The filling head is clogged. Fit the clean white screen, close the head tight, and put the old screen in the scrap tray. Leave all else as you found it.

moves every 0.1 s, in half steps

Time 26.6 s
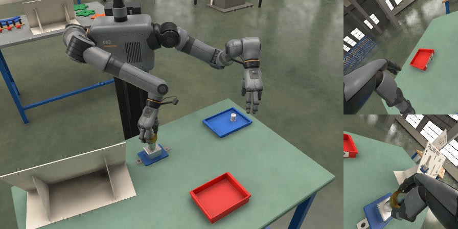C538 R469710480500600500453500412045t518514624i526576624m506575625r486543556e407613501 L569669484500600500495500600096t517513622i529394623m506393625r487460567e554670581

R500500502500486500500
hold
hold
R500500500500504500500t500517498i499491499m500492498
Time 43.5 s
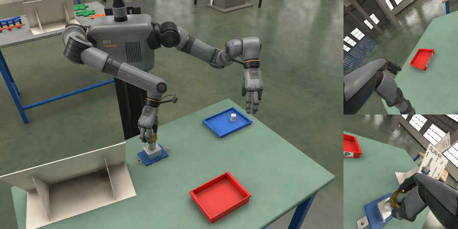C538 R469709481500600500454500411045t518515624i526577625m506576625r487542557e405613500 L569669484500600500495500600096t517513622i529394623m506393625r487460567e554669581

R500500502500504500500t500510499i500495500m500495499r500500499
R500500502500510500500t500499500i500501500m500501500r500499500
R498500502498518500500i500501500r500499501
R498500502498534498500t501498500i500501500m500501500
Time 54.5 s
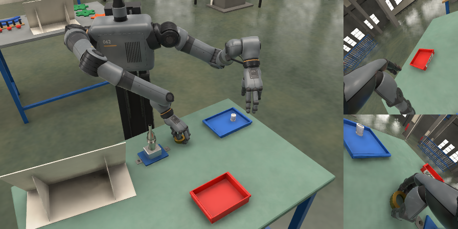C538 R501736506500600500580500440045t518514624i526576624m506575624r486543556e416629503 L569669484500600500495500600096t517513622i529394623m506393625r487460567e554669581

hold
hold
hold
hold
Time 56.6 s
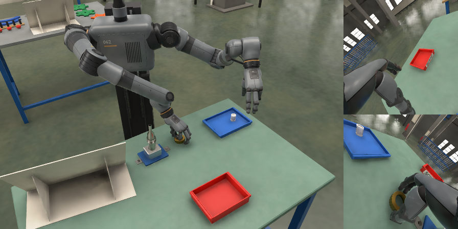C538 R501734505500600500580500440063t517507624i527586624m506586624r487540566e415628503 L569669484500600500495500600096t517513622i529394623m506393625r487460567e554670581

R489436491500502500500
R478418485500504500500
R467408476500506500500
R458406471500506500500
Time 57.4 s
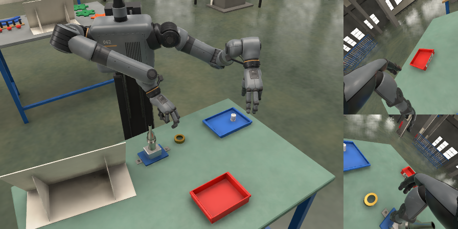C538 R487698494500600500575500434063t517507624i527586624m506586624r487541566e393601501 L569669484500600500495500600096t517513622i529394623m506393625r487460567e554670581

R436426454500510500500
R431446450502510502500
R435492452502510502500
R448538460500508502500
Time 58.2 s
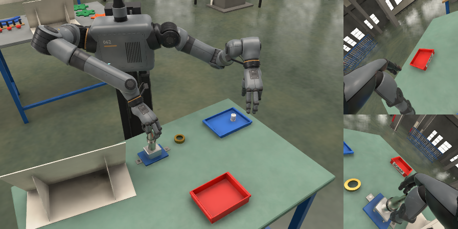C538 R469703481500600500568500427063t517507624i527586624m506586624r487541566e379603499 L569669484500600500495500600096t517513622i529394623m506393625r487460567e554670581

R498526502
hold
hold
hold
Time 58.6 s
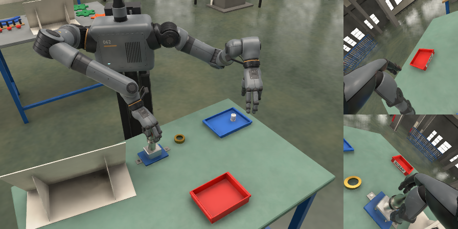C538 R469707481500600500568500427063t517507624i527586624m506586624r487541566e380606498 L569669484500600500495500600096t517513622i529394623m506393625r487460567e554669581

Rt500503500i500497500m500497500 Lt500497501i500502501m500503500
Rt500505500i499494500m500495500 Lt500492502i499508501m500508500
Rm500495500 Lt500488502i499511501m500512500
R500500500t500505500i500495500m500495500 Lt500490501i499511500m500512500
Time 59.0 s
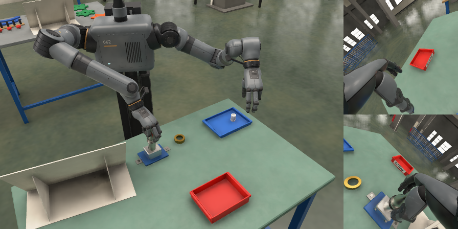C538 R469707481500600500568500427054t517511624i527581624m506582624r487541566e380605498 L569669484500600500495500600087t517505624i528402625m506401625r487460567e554669581

Rt500504500i500495500m500495500 Lt500489500i499511500m500512500
R500500500t500504500i500495500m500495500 Lt500491500i499512500m500512500
Rt499504500i500496500m500495500 Lt500490500i499512500m500512500
Rt499504500i500496500m500495500 Lt500490500i500505500m500505500
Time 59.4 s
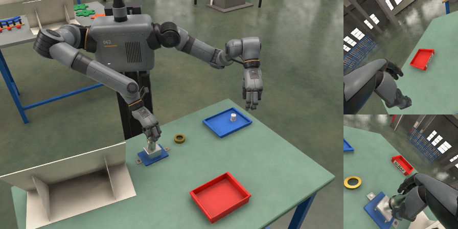C538 R469707481500600500568500427043t517516624i526575624m506575624r487541566e380606498 L569669484500600500495500600057t517492624i527418625m506418625r487460567e554669581

Rt500504500i500496500m500495500 Li500504500m500505500
Rt500504500i500496500m500495500 Lt500498500i500503500
Rt500504500i500496500m500495500 Li500502500m500502500
Rt500504500i500496500m500495500 Lt500500499m500501500
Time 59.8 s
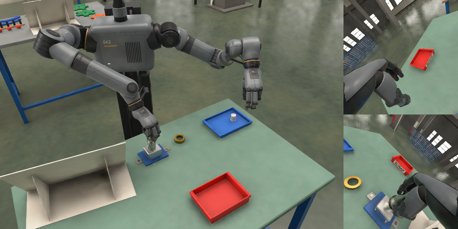C538 R469707481500600500568500427032t517521624i526570624m506569624r487541566e380606498 L569669484500600500495500600050t517488624i526421625m506421625r487460567e554669581

Rt500505500i500496500m500495500 Lt500492499i500504500m500504499r500500498
Rt500505500i500496500m500495500 Lt500499500i500500499m500501500r500501500
Rt500505500i500496500m500495500 Lt499500500i500499500m500499500r500500501
Rt500502500i500501500m500499500 Lt500502500r500500501
Rt501508498i500497499m500497498r500500499 Lt500501500m500499500
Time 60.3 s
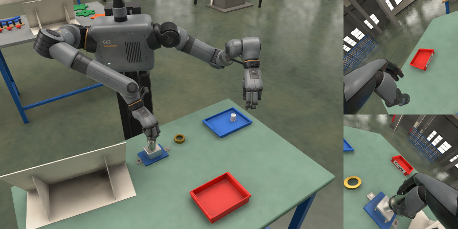C538 R469707481500600500568500427026t517523624i525567625m506565625r487541566e380605498 L569669484500600500495500600048t517485623i526421625m506421624r487460567e554669581

Rt501516496i500494498m500494497r500500497
Rt501516496i499493498m500493497
Rr500500497
Rt501516496i499492498m500491497r500500497 L498500500
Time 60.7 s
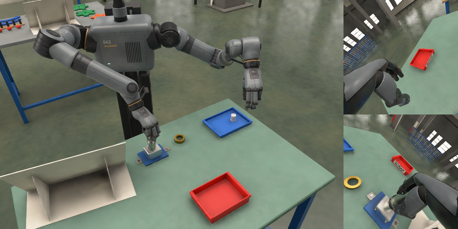C538 R469707481500600500568500427024t517525623i525566624m506565624r487541563e380606498 L569669484500600500495500600048t517486624i526421625m506421624r487460567e554669581

L486502498500506500500
Ri499491498r500500497 L471504494500514500500
Rt502517496 L452504490500524500500
Rr500501497 L436506486500532500500
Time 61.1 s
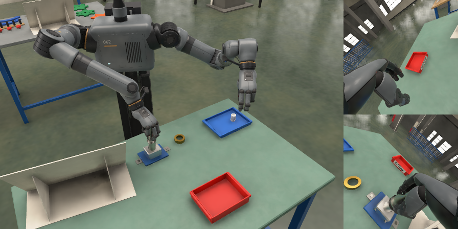C538 R469707481500600500568500427024t517525624i525566624m506564624r487541560e380606498 L561670483500600500509500600048t517486624i526421625m506421624r487460567e554670580

Rt502518495 L425508483500536500500
Rm500491497r500501498 L419512482500538500500
L417514481500538500500
L417516481500538502500
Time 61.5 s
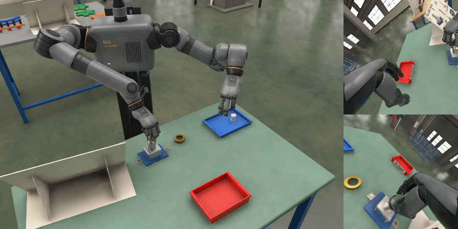C538 R469707481500600500568500427024t517526623i525566624m506565625r487542557e380606498 L544673478501600500537500593048t517486624i526421625m506421624r487460567e554670577

Rr500501499 L417516479500540502500
L414518477500540500500
L412520475500538500500
R500496500 L412522475500538502500
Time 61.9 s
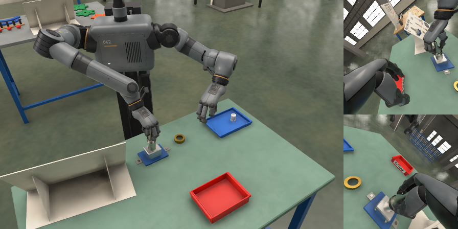C538 R469707481500600500568500427024t517526623i525566624m506565625r486543557e380606498 L525677473501600500563499578048t517486624i526421625m506421624r487460567e553670569

R500482500 L413524479500538502500
R496468499 L411526483500538500500
R481454496500502500500 L410526490498540500500
R461448493500504500500 L409528496498540502500
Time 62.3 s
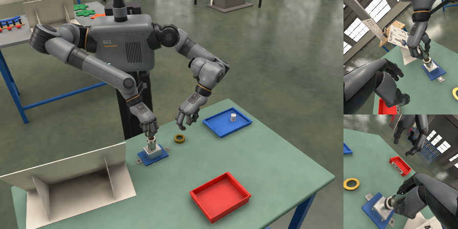C538 R466699480500600500568500426023t517526623i525566625m506565625r486543557e377602500 L505683470501600500583499556048t517486624i526421625m506421624r487460567e551671559

R433464484500506500500e440466522 L408530506500538502500
R413488479502508500500e428478523 L409532514500538500500
R404500478502508500500e424490524 L410534522500538500500
R404504478500508500500e425496528 L409536528500538502500
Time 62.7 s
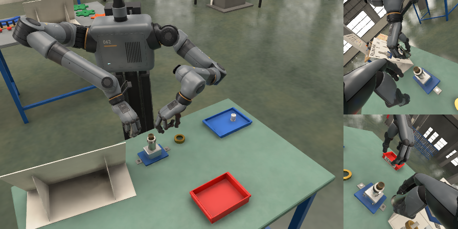C538 R448696475500600500563500423023t517526623i525566625m506565625r486543557e362597505 L485690473500600500596499529048t517486624i526421625m506421624r487460567e546674552

R404504478500508500500e427498532 L415536531500536502500
R406504478500508500500e430498535 L424532534500532500500
R406506478500508502500 L443522528500524500500
R407506480500508502500 L464516517500516500500
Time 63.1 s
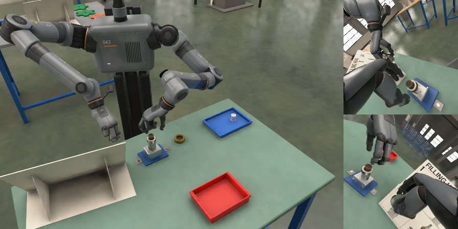C538 R427698470500600500559500419023t517526623i525566625m506565625r486543557e346596512 L471696480501600500600499508048t517486624i526421625m506421624r487460567e541677548

R413506481500508500500 L481508509500508502500
R423506482502506500500 L493504505500504502500
R440504486502504500500
R458502489500504500500
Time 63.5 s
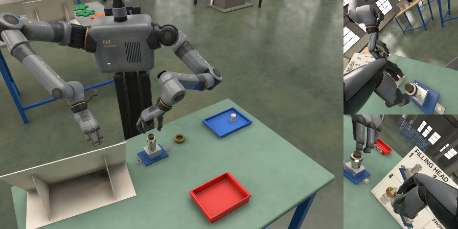C538 R411699466500600500555500416023t517526623i525566625m506565625r486543557e336598520 L469697480500600500600500505048t517486624i526421625m506421624r487460567e540678547

R479502495 L500500500
hold
R500498500500500502500
Rm500490496
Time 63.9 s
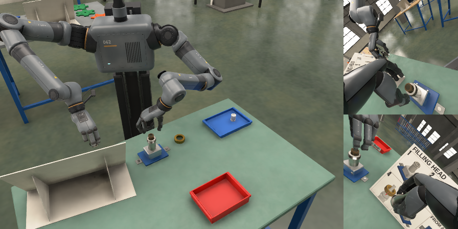C538 R410699466500600500554500416023t517526623i525566625m506565625r486543557e334598521 L469697480500600500600500505048t517486624i526421625m506421624r487460567e540678547

hold
hold
L496510502
L492522503
L492534503
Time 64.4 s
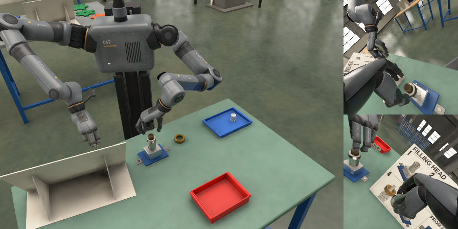C538 R410699466500600500554500416023t517526623i525566625m506565625r486543557e334598521 L468699481500600500600500505048t517486624i526421625m506421624r487460567e540679548

L494540503
L496536502
L500528500
L500516502
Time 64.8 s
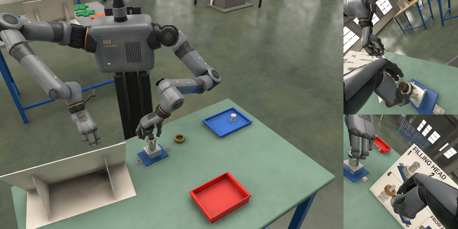C538 R410699466500600500554500416023t517526623i525566625m506565625r486543557e334598521 L467707481500600500600500505048t517486624i526421625m506421624r487460567e539681550

hold
hold
hold
Lt500495500i500505500m500505500
hold
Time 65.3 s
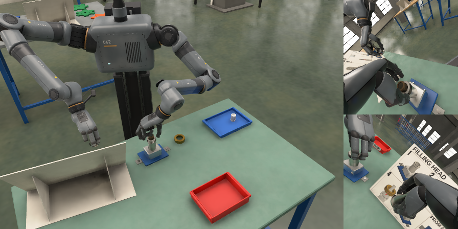C538 R410699466500600500554500416023t517526623i525566625m506565625r486543557e334598521 L467707481500600500600500505047t517485624i526422625m506422624r487460567e539681550

Lt500495500i500505500m500505500
Lt500496500i500505500m500505500
Lt500496500i499505500m500505500
Lt500496500i499505500m500505500
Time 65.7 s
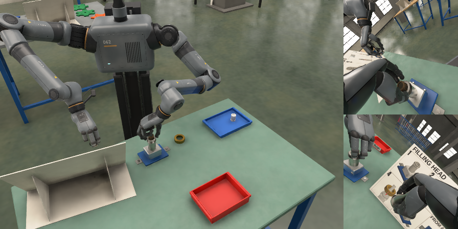C538 R410699466500600500554500416023t517526623i525566625m506565625r486543557e334598521 L467707481500600500600500505032t517478624i526429625m506430624r487460567e539681550

L500500500500500498500t500496500i499505500m500505500
Lt500496500i499506500m500505500
Lt500496500i499506500m500505500
Lt500495500i499506500m500505500
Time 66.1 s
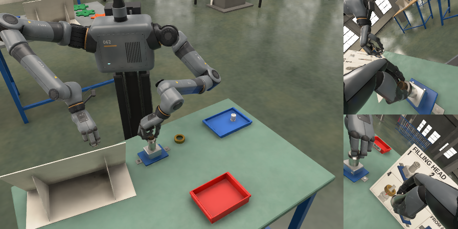C538 R410699466500600500554500416023t517526623i525566625m506565625r486543557e334598521 L467707481500600500600500505022t517474624i525436625m506436624r487460567e539681550

Lt500495500i499506500m500505500
Lt500501500i500501500m500505500
Lt501493498i500504498m500502498r500500499
Lt501485496i499507497m500504497r500500497
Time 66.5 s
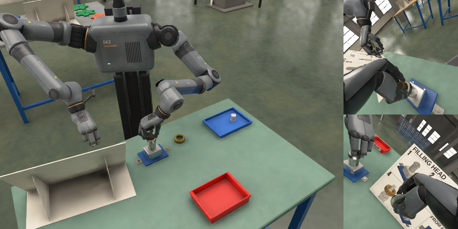C538 R410699466500600500554500416023t517526623i525566625m506565625r486543557e334598521 L467707481500600500600500505019t517474624i525438625m506438624r487460566e539681550

Lt501484496
L500498500r500500497
L500488500m500505498r500500497
L500470500m500506498r500500497
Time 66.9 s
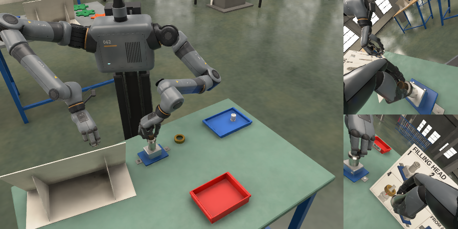C538 R410699466500600500554500416023t517526623i525566625m506565625r486543557e334598521 L467705481500600500600500505018t516472623i525438625m506438624r487460562e539681550

R500500500t501517495m500490495 L513458490500496500500t502486496i499507498r500500497
L535454471500488500500r500500497
L556466452500480500500t502485496i499508498e507488493
L573490440500474500500r500499498
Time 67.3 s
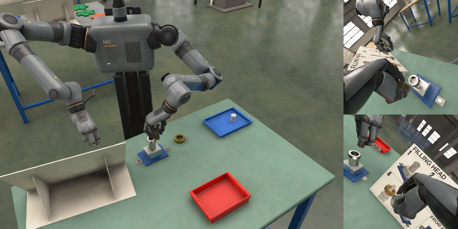C538 R410699466500600500554500416023t517525623i525566624m506564624r486543557e334598521 L476698473500600500599500516017t516472623i525438625m506438624r487460559e541678548

L582508433500472500500t502484496i499509497m500507497r500499498
L584514431498472500500
L584516431498470500500t503482495i499510497m500508497r500499499
L584518431500470500500
